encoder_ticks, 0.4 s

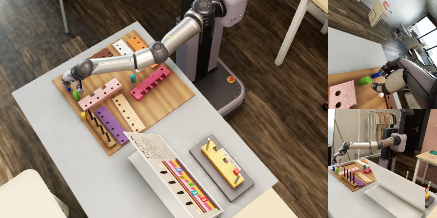R joints 92 73 -91 45 71 -57 30, -56 -777 118, 0 0 -100, -80 -60 0, 30, tips 13 18 104, 17 61 105, 3 61 105, -11 61 102. Torso joints 741. Base. Camera 882 -912 1576, -37 24 -90, 58 81 -2
3100,2876,1010,2562,2856,1404,2394,30,13,18,104,17,61,105,3,61,105,-11,61,102,741,0,0,2048

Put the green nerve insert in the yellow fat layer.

3082,2883,1070,2551,2821,1436,2407,30,13,19,104,17,61,105,3,61,105,-11,60,102,741,0,0,2048
